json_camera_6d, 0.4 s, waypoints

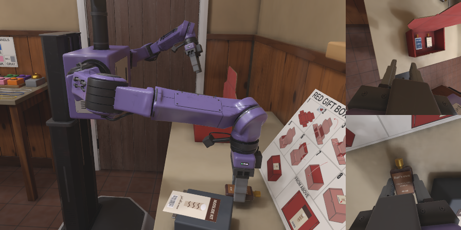R 173 200 716, -1 94 34, -13 33 -93, 47. L 120 -223 1325, 23 97 -10, -35 -1 -94, 34. Base. Camera 1245, 2 -94 -34
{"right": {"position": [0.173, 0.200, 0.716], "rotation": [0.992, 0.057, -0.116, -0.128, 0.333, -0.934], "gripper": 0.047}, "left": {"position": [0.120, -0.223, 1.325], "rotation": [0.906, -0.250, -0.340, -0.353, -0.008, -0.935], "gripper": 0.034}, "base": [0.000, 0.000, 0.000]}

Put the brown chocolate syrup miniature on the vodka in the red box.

{"right": {"position": [0.167, 0.101, 0.736], "rotation": [0.993, 0.059, -0.106, -0.120, 0.333, -0.935], "gripper": 0.037}, "left": {"position": [0.120, -0.223, 1.325], "rotation": [0.906, -0.251, -0.340, -0.353, -0.008, -0.935], "gripper": 0.034}, "base": [0.000, 0.000, 0.000]}
